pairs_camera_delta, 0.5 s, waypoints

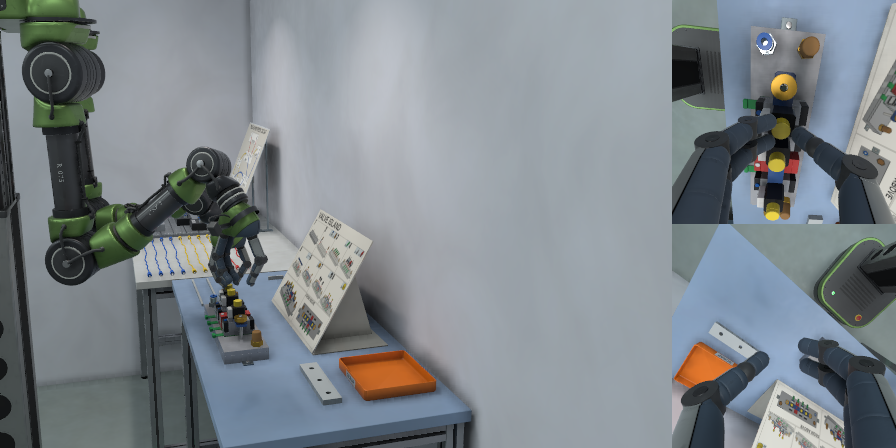R -195 108 1480, 0 98 21, -88 -10 46, 29, tips 0 -24 146, 12 22 146, -12 23 147. L -274 144 1867, 0 98 21, 95 -7 29, 15, tips 0 16 145, 12 -16 147, -12 -16 147. Base. Camera 1453, 0 -98 -21

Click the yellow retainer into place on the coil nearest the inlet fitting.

R: position x=+0 y=+0 z=+0 grip=+1 thumb thumb_x=+0 thumb_y=+0 thumb_z=+0 index index_x=+0 index_y=+0 index_z=+0 middle middle_x=+0 middle_y=+0 middle_z=+0 | L: position x=-1 y=-40 z=-9 rotation rx=+0.0 ry=+0.0 rz=+0.1 grip=+63 thumb thumb_x=+0 thumb_y=+33 thumb_z=+0 index index_x=+0 index_y=-32 index_z=-1 middle middle_x=+0 middle_y=-32 middle_z=-1 | base forward=+0 left=+0 turn_left=+0.0
